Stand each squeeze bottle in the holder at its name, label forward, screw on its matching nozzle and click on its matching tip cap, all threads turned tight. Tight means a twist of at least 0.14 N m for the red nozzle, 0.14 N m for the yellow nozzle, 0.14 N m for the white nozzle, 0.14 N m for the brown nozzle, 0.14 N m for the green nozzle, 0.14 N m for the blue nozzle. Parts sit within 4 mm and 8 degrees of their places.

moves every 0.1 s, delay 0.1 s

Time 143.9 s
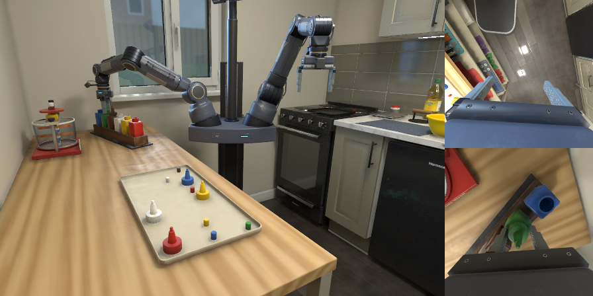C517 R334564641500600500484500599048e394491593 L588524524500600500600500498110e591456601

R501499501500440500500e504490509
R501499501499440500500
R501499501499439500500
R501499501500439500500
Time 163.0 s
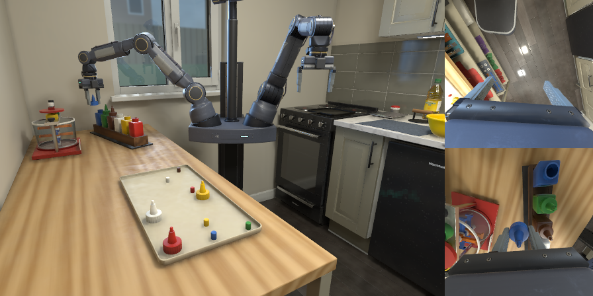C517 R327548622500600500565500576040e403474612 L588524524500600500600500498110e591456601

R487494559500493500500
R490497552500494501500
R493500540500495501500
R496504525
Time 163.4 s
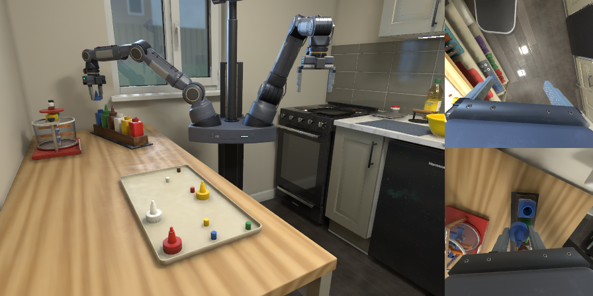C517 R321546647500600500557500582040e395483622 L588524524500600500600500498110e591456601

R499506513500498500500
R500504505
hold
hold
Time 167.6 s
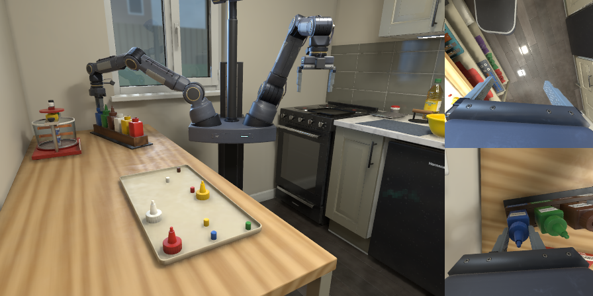C517 R320563654500600500561500421040e389491618 L588524524500600500600500498110e591456601

R501501500500556500500
R501501500499555500500
R501501500499555500500e497507493
R501501500500556500500
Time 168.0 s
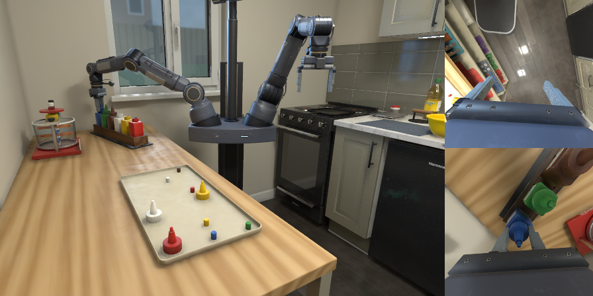C517 R320563654500600500487500401040e388493616 L588524524500600500600500498110e591456601

R501501500500555500500
R501501500500555500500
R501501500500556500500
R501501500500556500500
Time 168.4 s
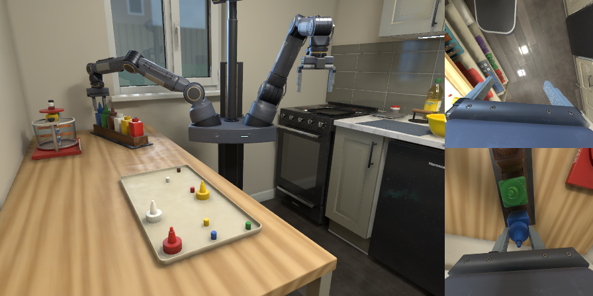C517 R320563654500600501421501438040e387495614 L588524524500600500600500498110e591456601

R501501500499555500500
R501501500499556500500
R501501500500555500500e497509494
R501501500500556500500
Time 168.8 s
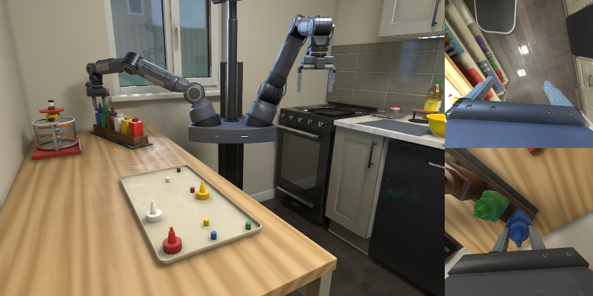C517 R320563654500600500401500511040e386497613 L588524524500600500600500498110e591456601

R501501500500556500500
R501501500500555500500
R501501500500556500500
R501501500500555500500
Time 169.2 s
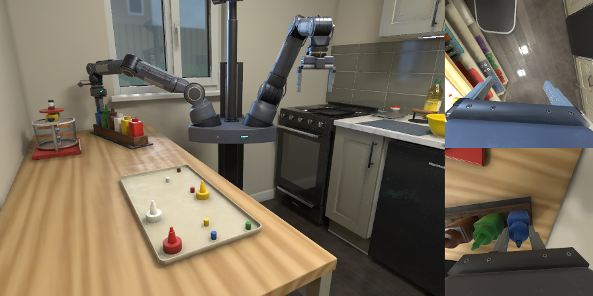C517 R320563654500600500437500578040e385500611 L588524524500600500600500498110e591456601

R501501501500556500500e498507495
R501501501500554500500
R501501500500549500500
R501501500500543500500
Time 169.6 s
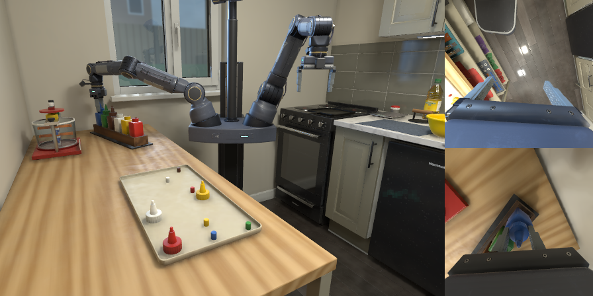C517 R320564654500600500509500600040e384502609 L588524524500600500600500498110e591456601

R501501500500536500500e497512493
R501501500500521500500
R501501500
hold
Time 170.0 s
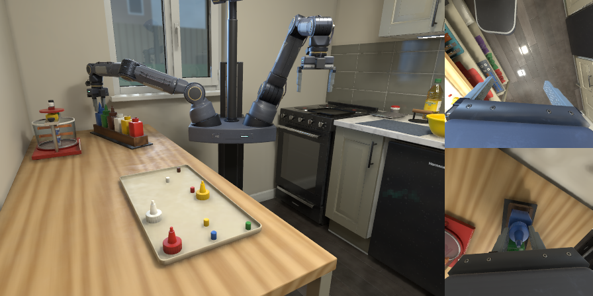C517 R320564654500600500548500588040e383505608 L588524524500600500600500498110e591456601

hold
R501499501500500500500
hold
hold
hold
R501499500500500500510
R501499500500500500508
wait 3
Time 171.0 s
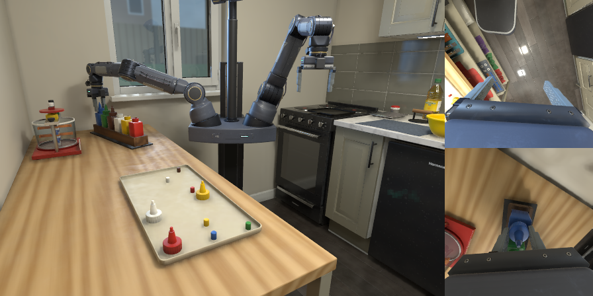C517 R320564654500600500548500587040e383505608 L588524524500600500600500498110e591456601

hold
R501499501500496500500
R501500501500477500500
R501501501499456501500
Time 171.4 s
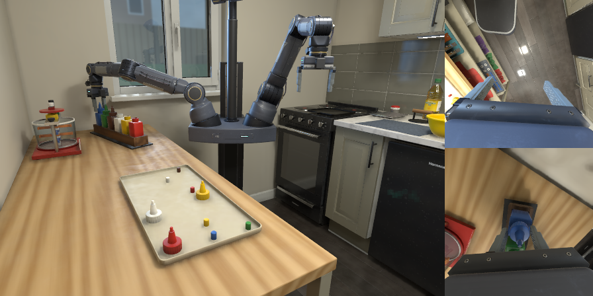C517 R320564653500600500547500588048e383505608 L588524524500600500600500498110e591456601

R502500501499444500500
R502499501500442500500e501496502
R501499501500441500500
R501499501500442500500
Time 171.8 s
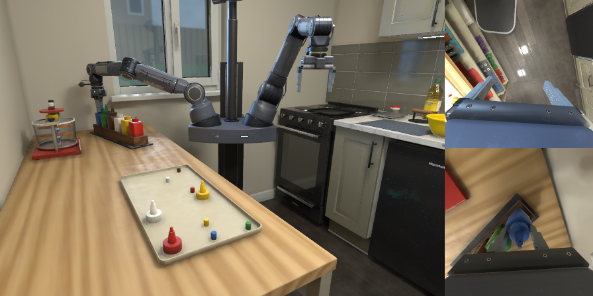C517 R320564654500600500478500598048e384503609 L588524524500600500600500498110e591456601

R501499501500440500500
R501499500500441500500e502495502
R501499500499442500500
R501499500499441500500
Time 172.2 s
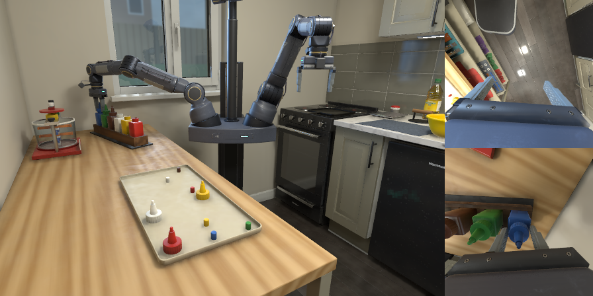C517 R320564654500600500413500550048e385501610 L588524524500600500600500498110e591456601

R501499501500441500500
R502499501500441500500e502496502
R501499501500440500500
R501499501500441500500
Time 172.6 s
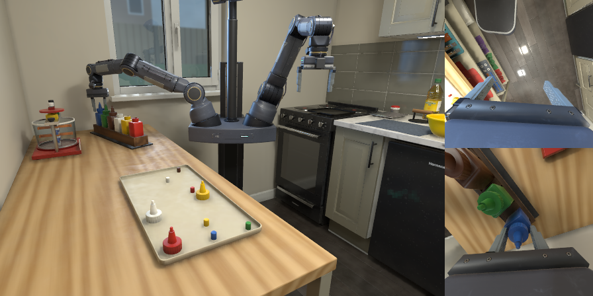C517 R320564653501600500405501469048e386498612 L588524524500600500600500498110e591456601

R501499501500441500500
R502499501499442500500
R501499501499442500500e502497503
R501498501500441500500
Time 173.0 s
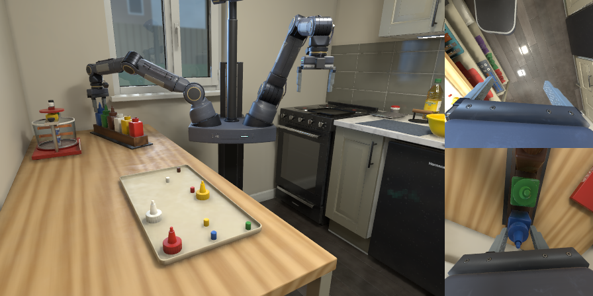C517 R320564653500600500459500409048e387496614 L588524524500600500600500498110e591456601

R501499500500440500500
R501499500500442500500
R501499501500441500500
R501499501500440500500
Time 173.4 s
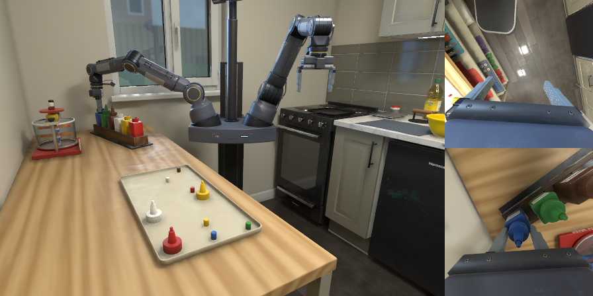C517 R320564654500600500539500408048e387494615 L588524524500600500600500498110e591456601

R501499501500441501500
R501499500500442501500e502495504
R501499500500442500500
R501499500500441500500
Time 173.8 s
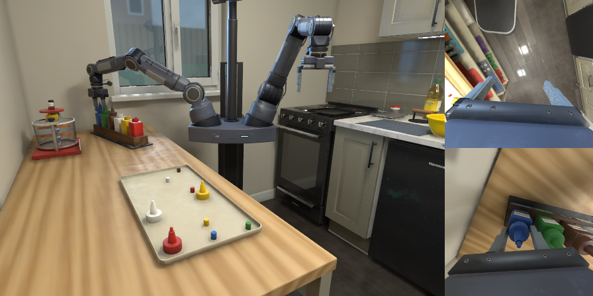C517 R320564654500600500595500467048e389492618 L588524524500600500600500498110e591456601

R501498501500441500500
R501498501500442500500
R501499501500449500500
R501500501500457500500
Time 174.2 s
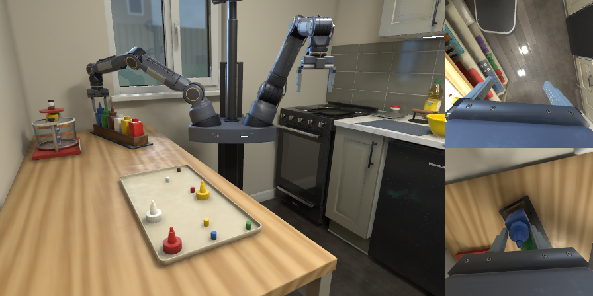C517 R320564653500600500588500548048e390490621 L588524524500600500600500498110e591456601

R502500501500463500500
R501499500500475500500
hold
hold
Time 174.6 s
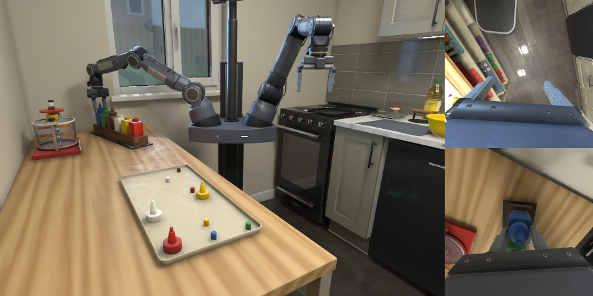C517 R320564654500600500553500585048e390489623 L588524524500600500600500498110e591456601

hold
R501499501499500500483
hold
hold
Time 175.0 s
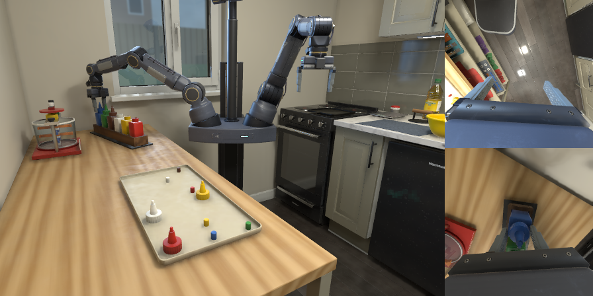C517 R320564654500600500551500586048e390490623 L588524524500600500600500498110e591456601

hold
hold
hold
R501499500500510500500
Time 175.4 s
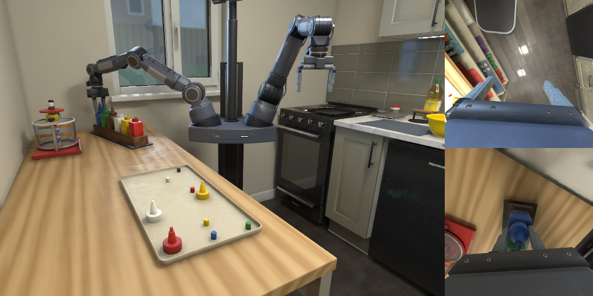C517 R320564654500600500551500586040e390490623 L588524524500600500600500498110e591456601

R501499500500531500500
R502499500500549500500
R502499500500557500500
R501499500500557500500
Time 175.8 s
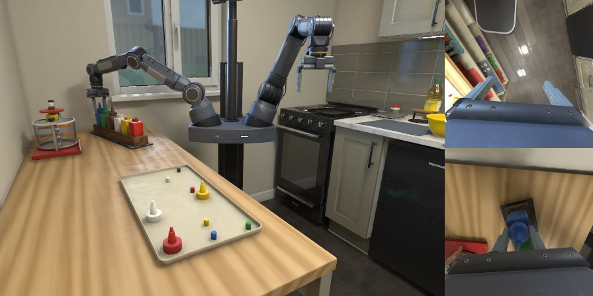C517 R320564654500600500579500561040e390490622 L588524524500600500600500498110e591456601

R501500500500557500500
R501500500500557500500
R501499500500557500500
R501499500500558500500
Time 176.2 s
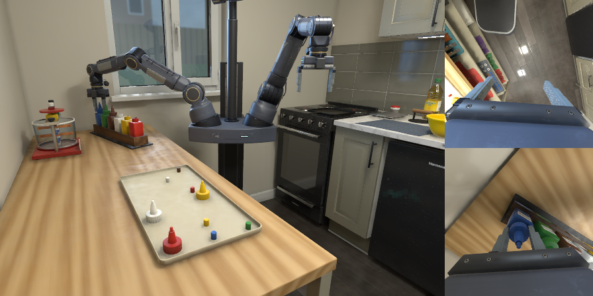C517 R320564654500600500599500486040e389491619 L588524524500600500600500498110e591456601

R501499500500557500500
R501500501499557500500
R501500501499557500500
R501500500500557501500
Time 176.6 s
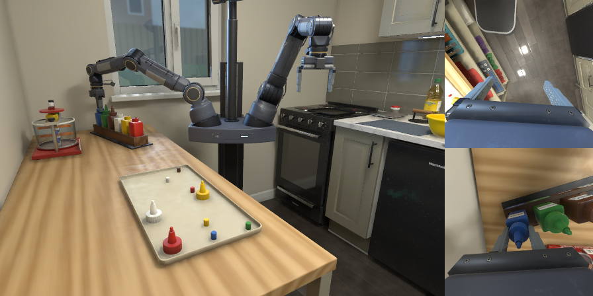C517 R320564654500600500549500413040e388493617 L588524524500600500600500498110e591456601

R501500500500556500500
R501499500500557500500e497507493
R501499501500558500500
R501500500500556501500
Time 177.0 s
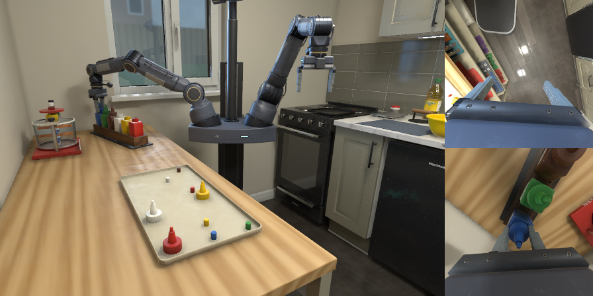C517 R320565654501600501472501404040e387495615 L588524524500600500600500498110e591456601

R501500500500557501500
R501499500500557501500
R500499501499557500500
R500499501499556500500e498507496
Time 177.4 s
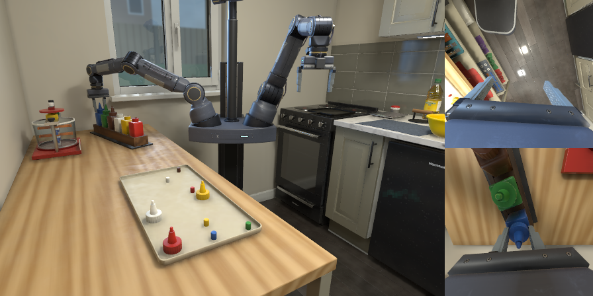C517 R320565653500600501411501454040e387496613 L588524524500600500600500498110e591456601

R501500501500557501500
R501500500500557501500
R501499500500558500500
R501499501500557500500
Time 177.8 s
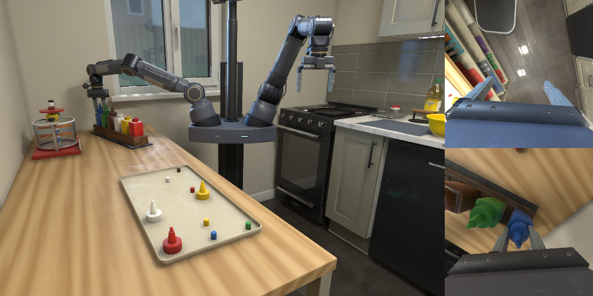C517 R320565653500600500405500532040e385499611 L588524524500600500600500498110e591456601

R501500501500556500500e498507495
R501500501500557501500
R501499501500558500500
R501499501500550500500
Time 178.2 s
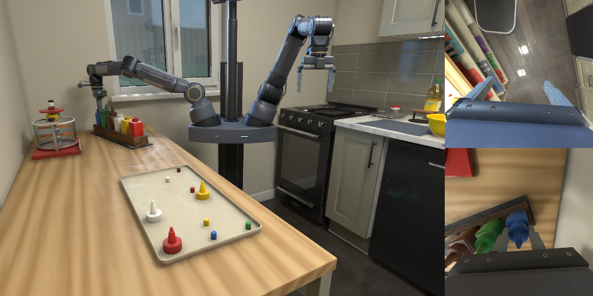C517 R320565654500600500457500590040e384501610 L588524524500600500600500498110e591456601

R501499501500536500500
R501499500500523500500
R501499500500518500500
R501499500500518500500e500504496
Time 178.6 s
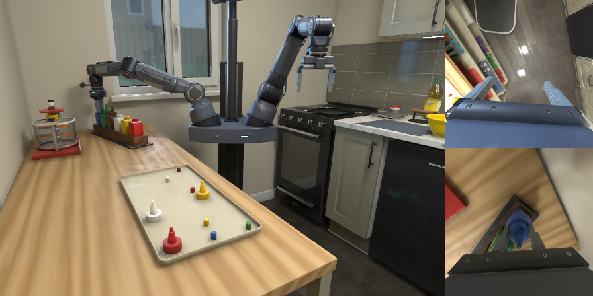C517 R320565654500600500503500600040e384502609 L588524524500600500600500498110e591456601

R502499501500518500500
R501499501500518500500
R501499501500517500500
R501499500500518500500
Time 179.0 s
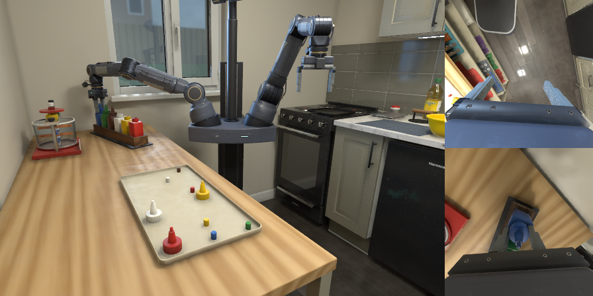C517 R320565654500600500529500596040e384503608 L588524524500600500600500498110e591456601

R502499501500518500500e498507496
R502499500500515500500e497512494
R501499500500499500500e500500500
hold
